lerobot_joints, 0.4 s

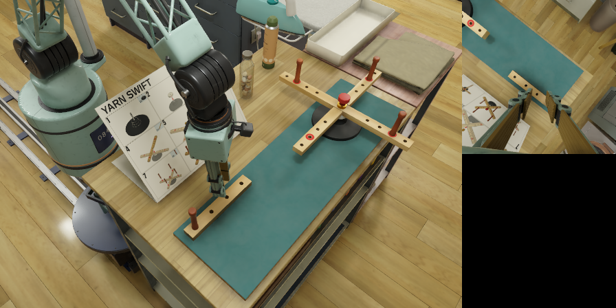R joints 16 27 108 3 42 -30, 719 -189 217, 6 2 -100, 20 -98 -1, 39. Torso joints 254. Base. Camera 950 -652 995, -25 56 -79, 92 40 0
{"j1.pos": 16.3, "j2.pos": 26.7, "j3.pos": 108.3, "j4.pos": 3.1, "j5.pos": 42.1, "j6.pos": -30.0, "grip.pos": 22, "t1.pos": 253.7, "forward.pos": 0.0, "left.pos": 0.0, "turn_left.pos": 0.0}

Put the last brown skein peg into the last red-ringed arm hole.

{"j1.pos": 21.5, "j2.pos": 26.4, "j3.pos": 110.5, "j4.pos": 0.3, "j5.pos": 42.7, "j6.pos": -33.2, "grip.pos": 22, "t1.pos": 253.7, "forward.pos": -0.1, "left.pos": 0.0, "turn_left.pos": 0.0}
